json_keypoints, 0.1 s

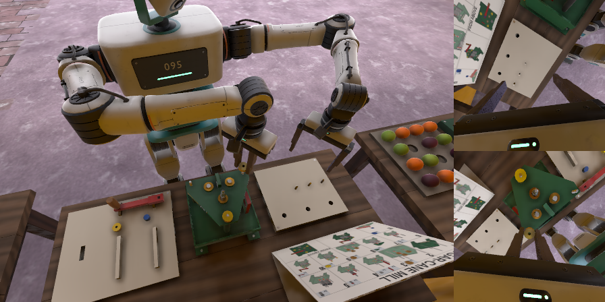R 410 120 244, 0 0 -100, -83 -55 0, 29. L 426 371 189, 0 0 -100, -85 -53 0, 128. Base. Camera 688 -46 760, -54 22 -81, 35 94 2
{"right": {"points": [410.1, 119.7, 364.0, 430.0, 133.7, 244.0, 389.4, 106.7, 244.0]}, "left": {"points": [426.3, 370.5, 309.0, 363.7, 331.2, 189.0, 488.7, 410.1, 189.0]}, "base": [0.0, 0.0, 0.000]}

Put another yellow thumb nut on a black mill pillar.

{"right": {"points": [404.5, 124.1, 346.7, 413.1, 129.7, 226.7, 396.5, 118.5, 226.7]}, "left": {"points": [426.2, 370.6, 309.3, 363.6, 331.3, 189.3, 488.6, 410.2, 189.3]}, "base": [0.1, 0.0, 0.000]}
